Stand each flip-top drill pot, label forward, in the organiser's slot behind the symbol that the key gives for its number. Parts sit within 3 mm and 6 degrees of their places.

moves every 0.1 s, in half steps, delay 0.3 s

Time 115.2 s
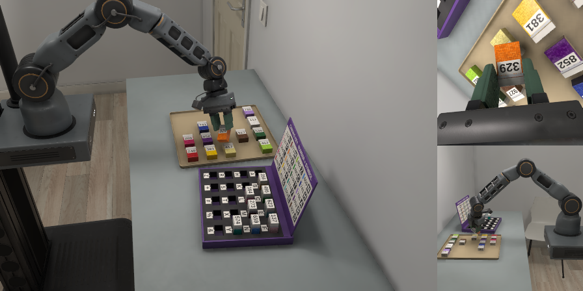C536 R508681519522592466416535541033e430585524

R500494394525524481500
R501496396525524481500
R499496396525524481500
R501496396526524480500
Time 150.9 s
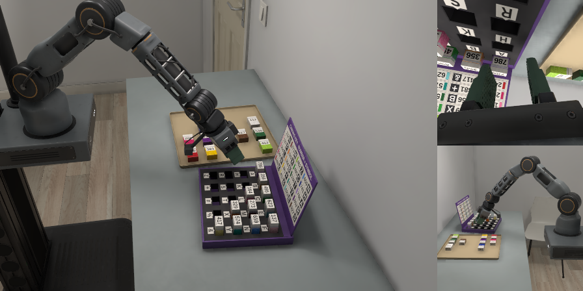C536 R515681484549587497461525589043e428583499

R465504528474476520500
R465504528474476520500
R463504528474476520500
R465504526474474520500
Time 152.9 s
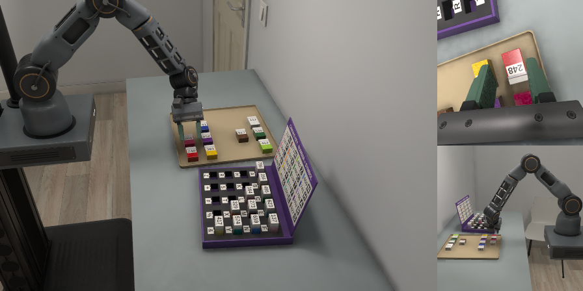C536 R481685510514576436401511491043e425580528

R500508498493494506500
hold
hold
hold
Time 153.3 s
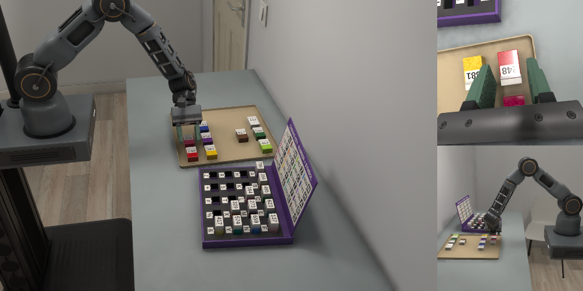C536 R480687511515569429402500479043e428583532

R502518502
R506534501502502498500
R506538501
R504530501502500500486
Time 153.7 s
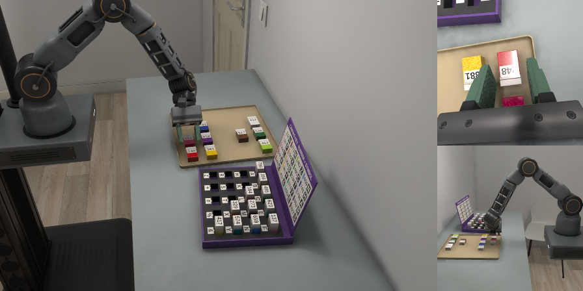C536 R481688511515568428402500479043e428584532

R500520500500500500500
R500510500
hold
hold
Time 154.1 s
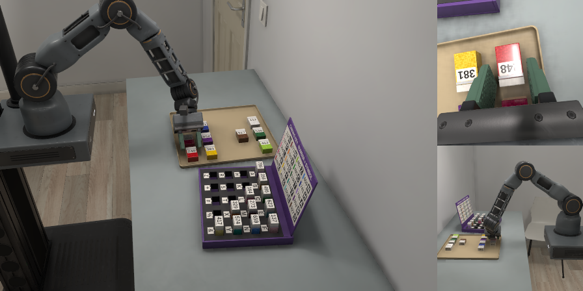C536 R482695511515569429402500479043e431589533

hold
R500494500
R500488500502502498500
R500474500507506494500
R502466498514512491500
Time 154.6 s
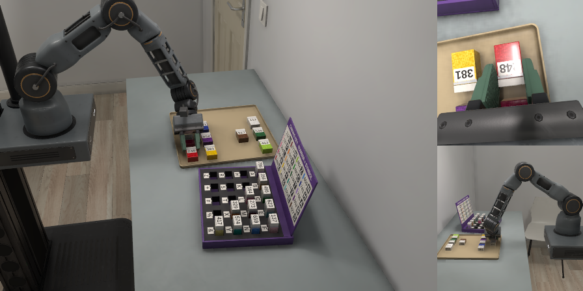C536 R482696511515568429402500480033e432590533

R503468495519518486500
R508476490523522483500
R513482485525524483500
R516484478526524480500
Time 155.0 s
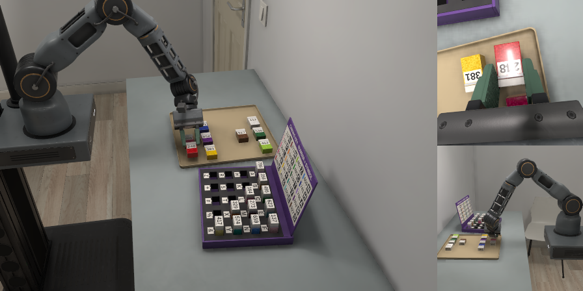C536 R482690511515573433401507486033e429585531

R521486473526524480500
R524486468525524481500
R528484466525524481500
R529482463526524480500
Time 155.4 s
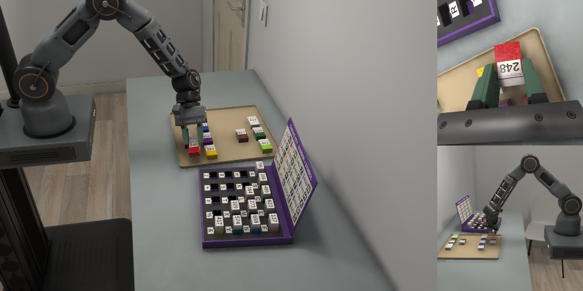C536 R485686507515582445402521505033e426580525

R531482461526524480500
R531486461526524480500
R529488461526524480500
R529488461525524481500
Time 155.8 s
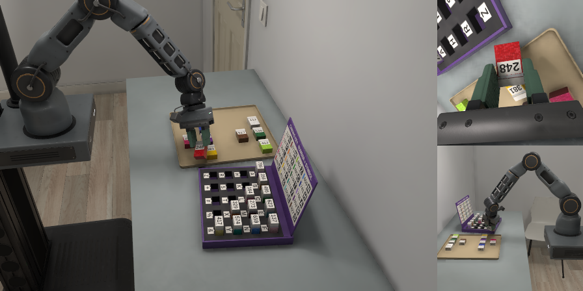C536 R491683500518589458409531527033e424577518

R531490461525524481500
R531492461526524480500
R531492461526524480500
R531492461525524481500
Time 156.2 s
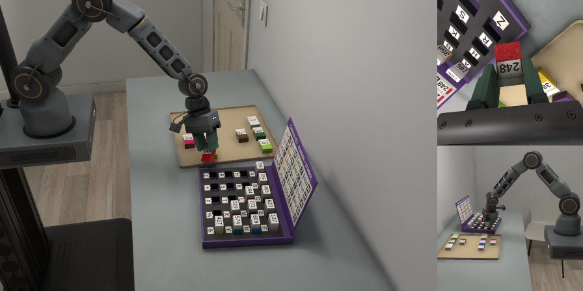C536 R497680492525593472421536549033e423576511

R531496461525524481500
R530498459526524480500
R530498459526524480500
R531498461526524480500
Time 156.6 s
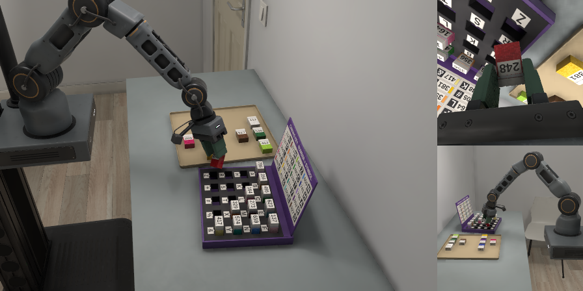C536 R503679483534593484436535568033e424577504

R531500463526526480500
R529500463526526480500
R528502466526524480500
R524502470526524480500
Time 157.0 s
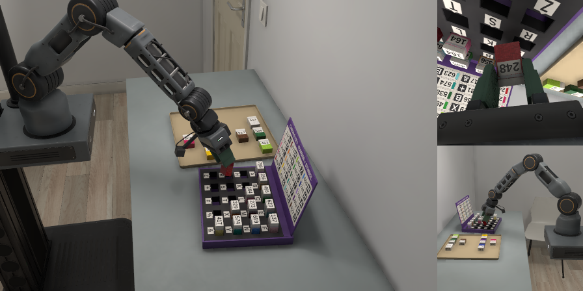C536 R510678475545589495454528584033e425580497

R524504479526524480500
R521508485525524481500
R523512491523522483500
R521514494521520485500
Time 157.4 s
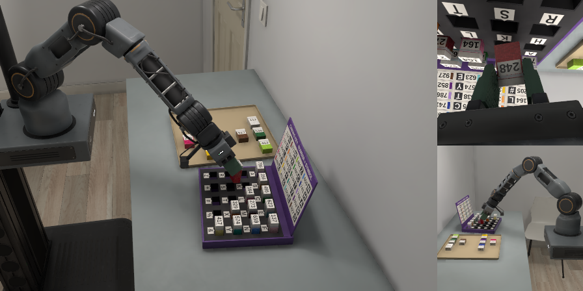C536 R516679468557582503473515595033e426584491

R516512497514514489500
R508508500507508492500
hold
hold
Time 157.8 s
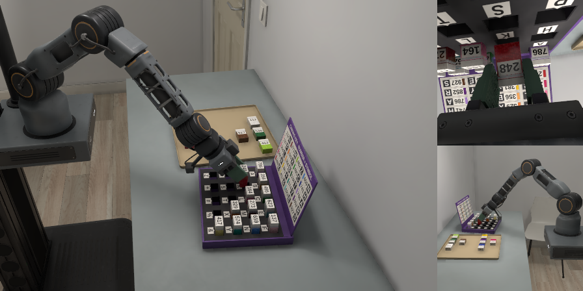C536 R520682466566574506489502599033e428588488

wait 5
R502500500
R506502499
R508504500502500502500
R506506501
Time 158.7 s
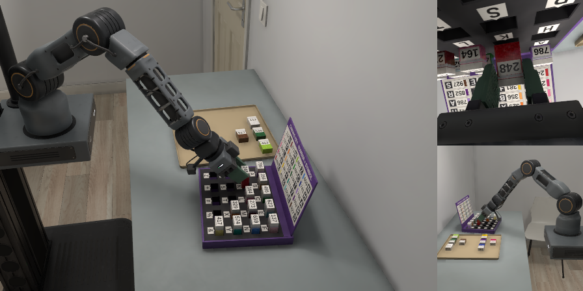C536 R521682466568573506491501600033e429589488

R502508500
R500510500
R500510500
R500512500
